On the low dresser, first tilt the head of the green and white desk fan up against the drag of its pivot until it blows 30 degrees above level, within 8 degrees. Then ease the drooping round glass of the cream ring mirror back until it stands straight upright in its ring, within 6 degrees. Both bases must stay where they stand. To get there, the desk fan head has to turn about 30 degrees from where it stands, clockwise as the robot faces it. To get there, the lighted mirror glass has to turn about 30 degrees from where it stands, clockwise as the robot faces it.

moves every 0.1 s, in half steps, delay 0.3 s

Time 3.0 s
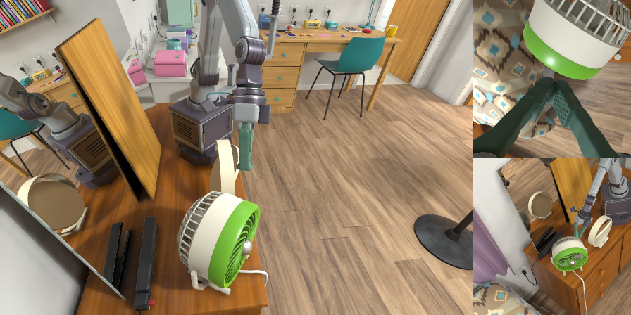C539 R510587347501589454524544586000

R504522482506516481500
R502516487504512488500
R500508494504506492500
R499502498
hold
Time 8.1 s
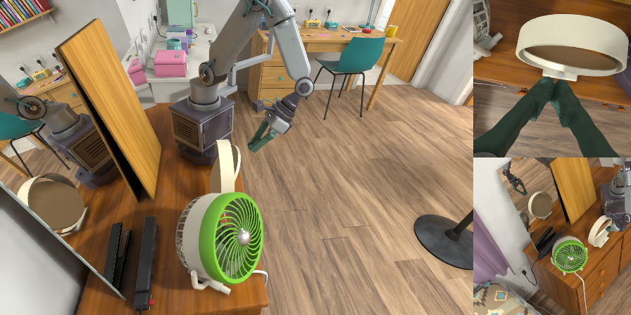C539 R519614402445583489489506599000

hold
hold
R502500499500500500500
R500502500
R493514498
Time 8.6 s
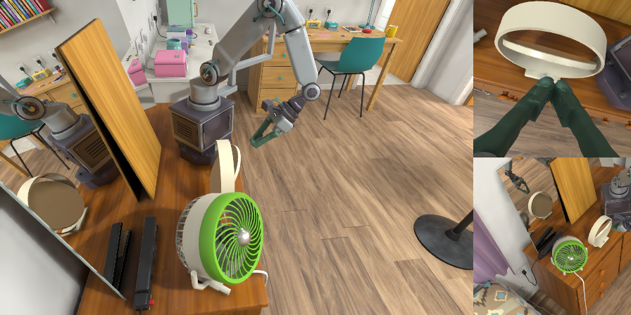C539 R520616409436577490484500599000

R485528494
R475544489
R468554487
R469546489
R470532491
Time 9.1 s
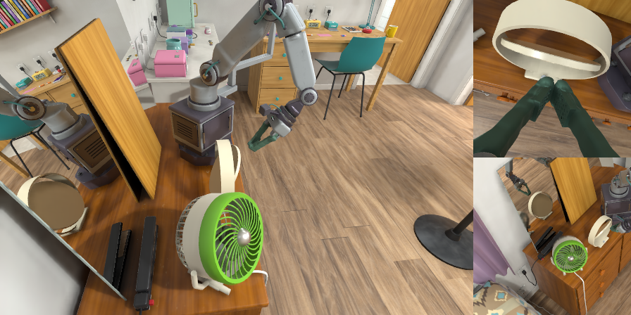C539 R518620408436576490484500599000

R472512493
R475496496
R480490496
R480488496
R478488497
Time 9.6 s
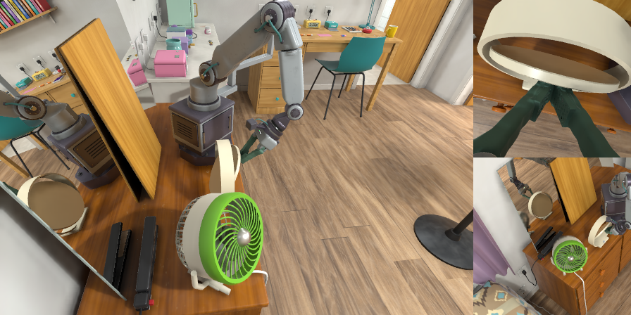C539 R509629406436576490484500599000

R478490497
R478492497
R482494496
R499496498
R518496502
